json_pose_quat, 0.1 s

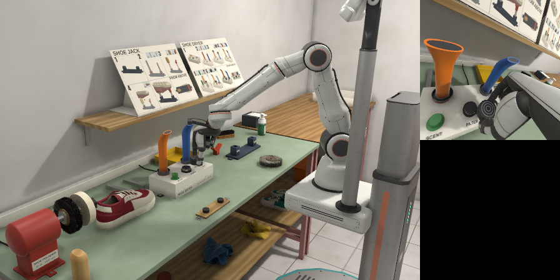R 595 235 126, 14 11 -98, 80 -60 5, 31, tips 22 29 176, 21 99 178, 9 64 89, -14 61 80, -31 59 72. Base. Camera -459 1454 762, 59 -74 -32, -78 -63 0
{"arm": {"position": [0.595, 0.235, 0.126], "rotation": [0.017, -0.890, -0.448, -0.088], "gripper": 0.031, "thumb": [0.022, 0.029, 0.176], "index": [0.021, 0.099, 0.178], "middle": [0.009, 0.064, 0.089], "ring": [-0.014, 0.061, 0.080], "little": [-0.031, 0.059, 0.072]}, "base": [0.000, 0.000, 0.000]}

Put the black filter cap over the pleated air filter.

{"arm": {"position": [0.598, 0.240, 0.126], "gripper": 0.016, "thumb": [0.022, 0.048, 0.173], "index": [0.024, 0.082, 0.174], "ring": [-0.015, 0.060, 0.080], "little": [-0.030, 0.059, 0.073]}}
